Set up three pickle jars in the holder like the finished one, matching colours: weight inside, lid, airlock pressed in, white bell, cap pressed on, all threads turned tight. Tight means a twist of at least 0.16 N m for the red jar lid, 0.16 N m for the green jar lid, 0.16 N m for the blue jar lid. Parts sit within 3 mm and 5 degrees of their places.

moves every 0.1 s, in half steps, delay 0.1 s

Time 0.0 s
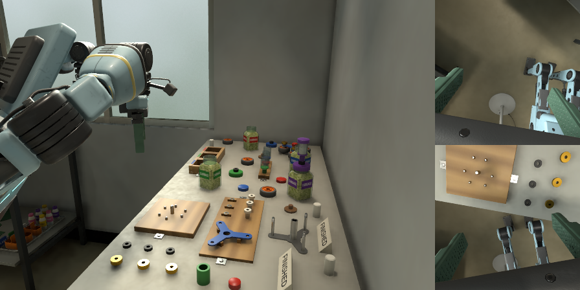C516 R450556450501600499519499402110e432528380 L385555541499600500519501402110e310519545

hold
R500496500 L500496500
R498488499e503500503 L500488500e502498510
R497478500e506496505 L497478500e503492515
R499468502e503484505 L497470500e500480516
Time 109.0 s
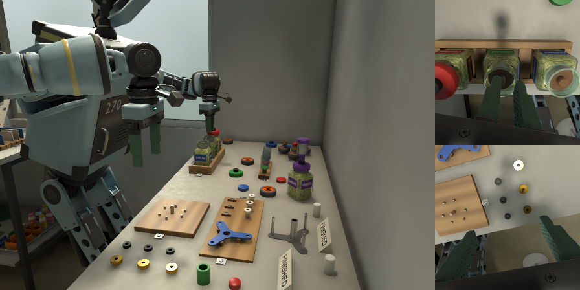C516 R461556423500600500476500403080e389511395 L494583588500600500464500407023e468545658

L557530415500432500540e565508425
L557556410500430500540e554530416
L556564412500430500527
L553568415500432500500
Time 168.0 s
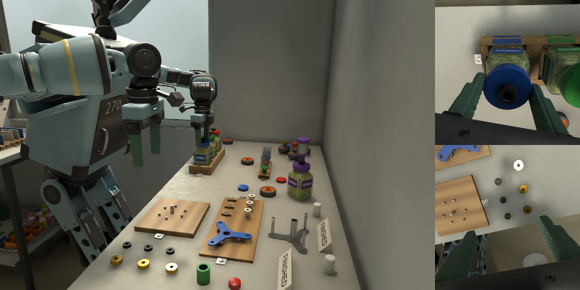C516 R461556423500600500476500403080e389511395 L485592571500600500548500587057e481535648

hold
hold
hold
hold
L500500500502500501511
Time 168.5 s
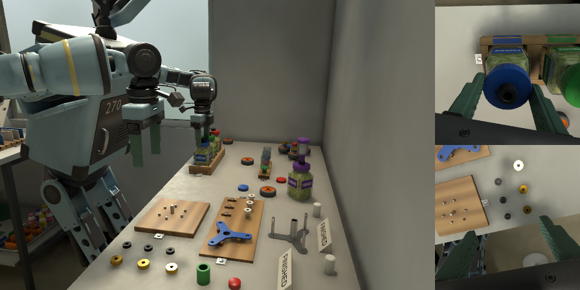C516 R461556423500600500476500403080e389511395 L485592571500600500546500589057e481535648

hold
hold
hold
L500492500
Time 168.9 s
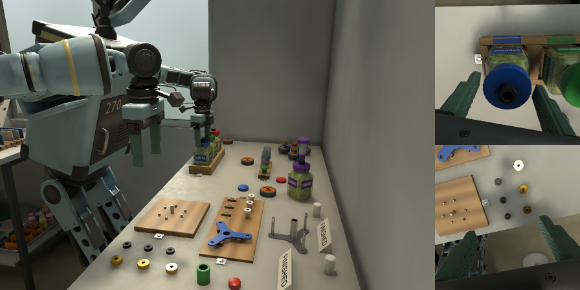C516 R461557423500600500476500403080e389511395 L485592571500600500546500589068e481535648

L500470500
L504452500500494500500
L520452501500480500500
L537464503500462500482
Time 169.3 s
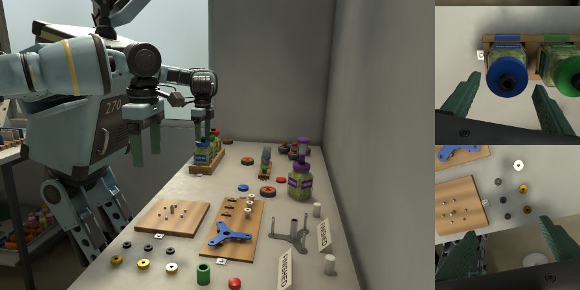C516 R461556423500600500476500403080e389511395 L486585571500600500543500590068e481533648

L561478504500440500500
L578492506500422500500
L587504506500414500500
L588510504500412500500e510500485
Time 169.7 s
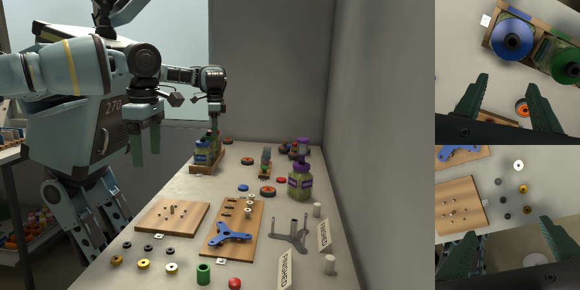C516 R461557423500600500476500403080e389511395 L502582572500600500487500599050e483531646

L589514505500410500500e512500481
L589516505500410500500
L588518504500410500500
L588518504500412500500
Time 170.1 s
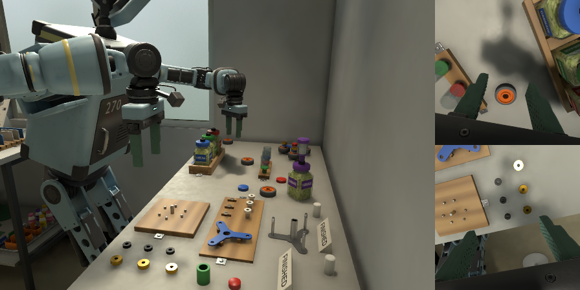C516 R461557423500600500476500403080e389511395 L519585573499600500433499574050e485532643

L588520504500412500500
L588520504501412498500
L585518505501414498500e519502458
L576516505501424498500
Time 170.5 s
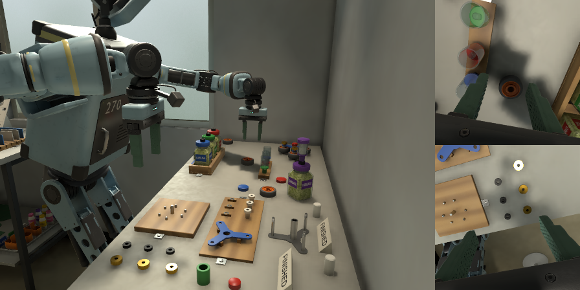C516 R461557423500600500476500403080e389511395 L538589574499600500401499517050e489534634

L559512503499442497500
L538506501498462499500
L515504501500482500500
L504502500
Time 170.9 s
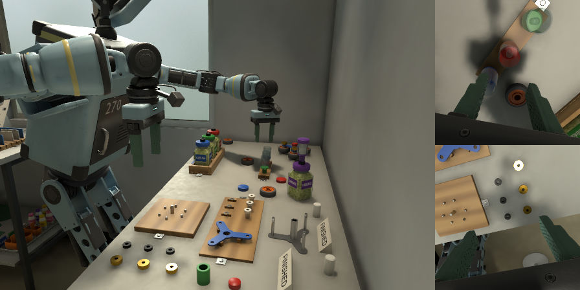C516 R461556423500600500476500403080e389511395 L550591575499600499403499477050e492535626

hold
hold
L504518479
L507536463
L506548467
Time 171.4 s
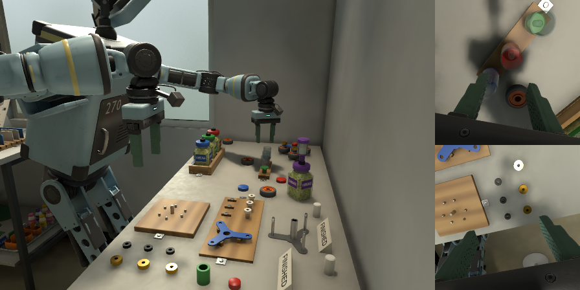C516 R461556423500600500476500403080e389511395 L550594572499600499403499478050e493537622

L505548482501500498500
L501546494
L500538500
L502520501
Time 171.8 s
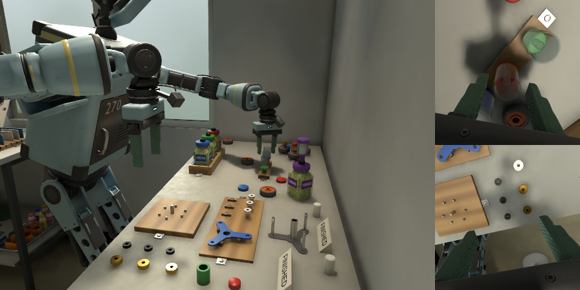C516 R461557423500600500476500403080e389511395 L551604569500600500403500478050e493541618

hold
hold
L498500499500500500473
hold
